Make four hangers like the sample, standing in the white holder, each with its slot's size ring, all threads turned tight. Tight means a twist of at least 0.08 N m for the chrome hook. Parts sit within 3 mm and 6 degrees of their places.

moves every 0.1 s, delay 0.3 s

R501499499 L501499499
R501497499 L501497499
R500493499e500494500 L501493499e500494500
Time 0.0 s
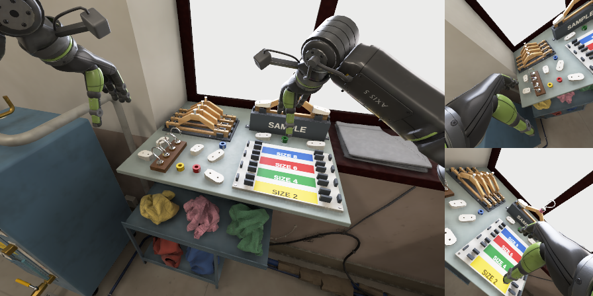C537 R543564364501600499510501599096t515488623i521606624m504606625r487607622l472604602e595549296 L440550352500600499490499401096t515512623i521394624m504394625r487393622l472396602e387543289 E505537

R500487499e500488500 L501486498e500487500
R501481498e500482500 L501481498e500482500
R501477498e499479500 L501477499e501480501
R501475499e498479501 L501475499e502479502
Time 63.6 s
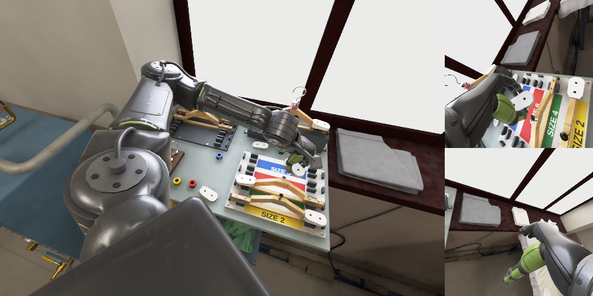C548 R630561287500600499581500558096t515488623i521606624m504606625r487607622l472604602e613545204 L563627338499600499421499438032t515477624i524429625m506431625r490457556l478459551e475566355 E554548

L519527482501479500500
L508523491500489500500
L501517497
L499509500
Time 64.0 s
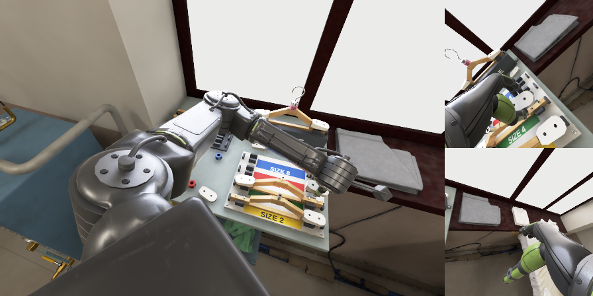C548 R630561287500600499581501558096t515488623i521606624m504606625r487607622l472604602e612546204 L576638327500600500459500409032t515477624i524429625m506431625r490457556l478459551e501579346 E554548

L499503501
hold
hold
L500502499501500500500t500491499
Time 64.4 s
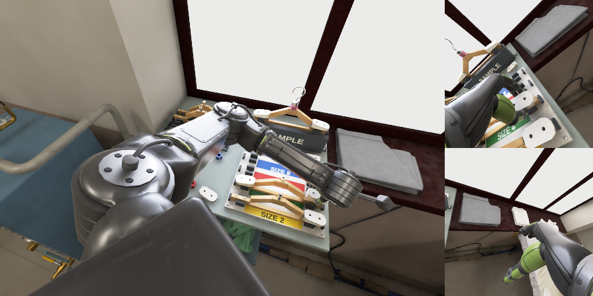C548 R630561287500600499581501558096t515488623i521606624m504606625r487607622l472604602e613545204 L578643327500600499462499408032t515477624i524429625m506431625r490457556l478459551e503582344 E554548

L500506500501500501500
L499508500
L499507500
L499507500
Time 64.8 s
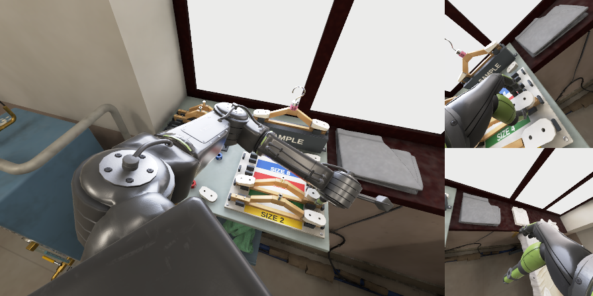C548 R630561287500600499581501558096t515488623i521606624m504606625r487607622l472604602e613546204 L578645327499600500462500408032t515477624i524429625m506431625r490457556l478459551e504582344 E554548

L499507499
L499506499
L500504500
hold
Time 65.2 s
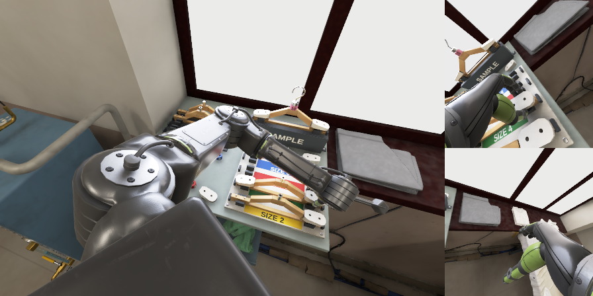C548 R630561287500600499581501558096t515488623i521606624m504606625r487607622l472604602e613546204 L577649327499600500462500408032t515477624i524429625m506431625r490457556l478459551e504584343 E554548

L499499499
hold
hold
Lt501493498i499504499m500502499
Lt500498500i500501500m500501500
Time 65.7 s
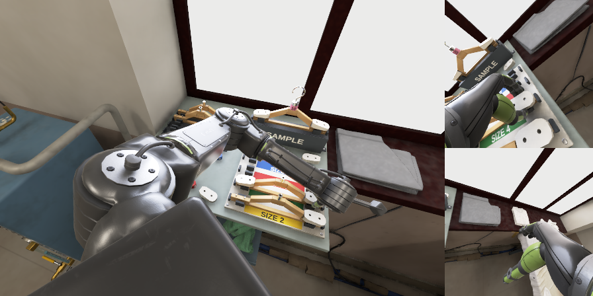C548 R630561287500600499581501558096t515488623i521606624m504606625r487607622l472604602e613546204 L578650327499600500462500408032t515477624i524429625m506431625r490457556l478459551e504585343 E554548

Lt500501500i500499500m500499500
L499496499t500503500i500497500m500497500
L499485500t500503500i500496500m500496500e502491503
L497472502e500484507
L488463511i500499500m500497500r500501502l500501502
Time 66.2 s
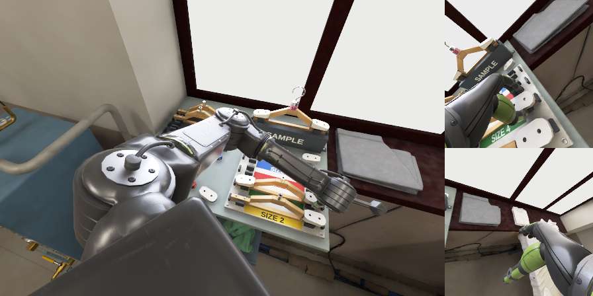C548 R630561287500600499581501558096t515488623i521606624m504606625r487607622l472604602e613546204 L578650327499600500462500408035t515479625i524428625m506430625r490457556l478459551e504585343 E554548

L477461522r500501504l500501503
L466466534500499500500m500499500r500503505l501503504
L458473541r500502506l501501505e448478520
L456480543r500500504e444480515
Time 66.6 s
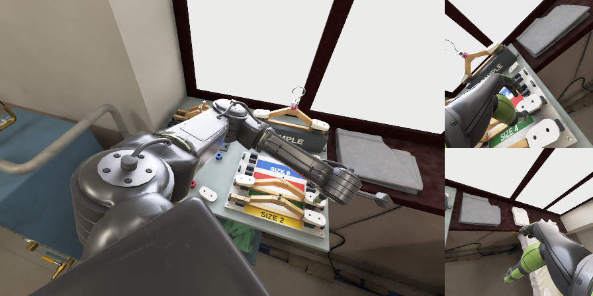C548 R630561287500600499581501558096t515488623i521606624m504606625r487607622l472604602e612546204 L574637331499600500462500408041t514481624i524425625m506426625r490458557l478459552e497577349 E554548

L455484545500499500500r500499503l500500503e443481509
L454487546r500500502e442483503
L454490545l500500502e444484498
L454492545500499500500r500501501e448483494
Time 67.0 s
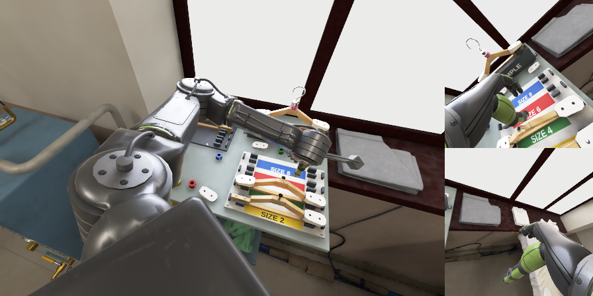C548 R630561287500600499581501558096t515488623i521606624m504606625r487607622l472604602e613545204 L557627349499600500462500407042t514482625i524425625m506425625r490459564l479461558e473568355 E554548

L453493546r500500501
L454494545500499500500
L454495545
L453497546500499500500
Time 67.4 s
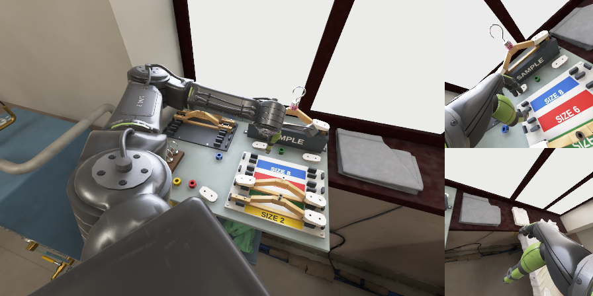C548 R630561287500600499581501558096t515488623i521606624m504606625r487607622l472604602e613545204 L537623370500600500464500407042t514482625i524425625m506425625r490460565l478461560e449560353 E554548

L453498546
L455498545500499500500
L455499545
L454501546
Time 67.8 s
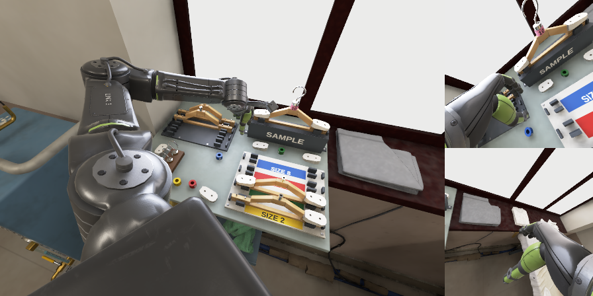C548 R630561287500600499581501558096t515488623i521606624m504606625r487607622l472604602e613545204 L517622391500600499465499406042t514482625i524425625m506425625r490460566l478461560e434555347 E554548

L454502546501499500500
L456503543
L459504539501499500500
L466505533
